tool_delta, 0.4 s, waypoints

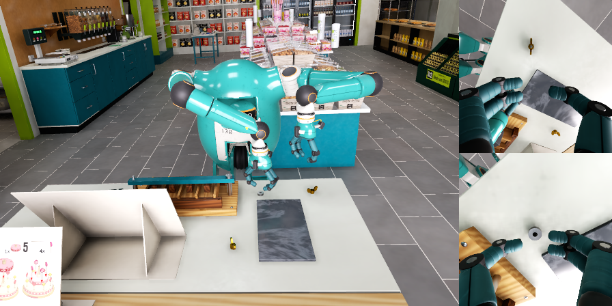R 85 666 1161, 0 100 0, 85 0 -53, 36, tips 0 -28 130, 12 26 131, -12 25 130. L 242 534 1119, 0 100 -1, 43 -1 -90, 37, tips 0 28 129, 12 -26 131, -12 -26 131. Base. Camera 696, -2 40 91, 100 5 0

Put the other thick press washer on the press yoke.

R500500500500500500501t500500500i500500500m500500500 L500500500500500501548t500527517i500469516m500468516
